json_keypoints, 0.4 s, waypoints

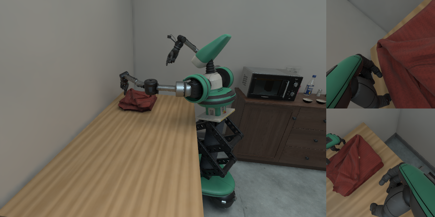R 462 35 1166, -22 64 -73, 76 -36 -54, 27, tips 15 18 124, 15 76 125, 6 43 74, -10 40 66, -21 39 59. L 748 284 880, 16 9 -98, -69 73 -4, 25, tips 15 -19 124, 15 -74 125, 7 -43 74, -10 -40 66, -21 -39 59. Base. Camera -498 1199 1434, 59 -69 -42, -75 -66 4
{"right": {"points": [488.1, -41.6, 1254.5, 443.8, 43.9, 1179.1, 479.8, 27.1, 1153.7], "thumb": [14.8, 17.7, 124.1], "index": [15.2, 76.5, 125.4], "middle": [6.4, 43.3, 74.0], "ring": [-10.1, 40.2, 65.6], "little": [-21.3, 38.7, 59.4]}, "left": {"points": [729.0, 272.7, 997.6, 732.8, 300.1, 878.7, 763.4, 267.7, 880.6], "thumb": [15.2, -19.4, 124.3], "index": [15.2, -74.4, 125.4], "middle": [6.6, -43.5, 74.2], "ring": [-10.0, -40.2, 65.9], "little": [-21.3, -39.3, 59.3]}, "base": [0.0, 0.0, 0.000]}

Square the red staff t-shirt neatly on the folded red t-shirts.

{"right": {"points": [486.9, -41.5, 1254.6, 443.7, 44.2, 1178.9, 479.7, 27.2, 1153.7], "thumb": [14.9, 17.6, 124.1], "middle": [6.3, 43.3, 73.8], "ring": [-9.7, 40.1, 65.3], "little": [-20.9, 38.7, 59.4]}, "left": {"points": [720.5, 268.3, 997.6, 720.7, 292.7, 878.1, 752.2, 261.6, 880.0], "thumb": [15.3, -19.1, 124.3], "index": [15.2, -74.5, 125.3], "middle": [6.6, -43.4, 73.9], "ring": [-10.1, -39.4, 65.3], "little": [-21.0, -39.1, 59.3]}, "base": [0.1, 0.0, 0.000]}
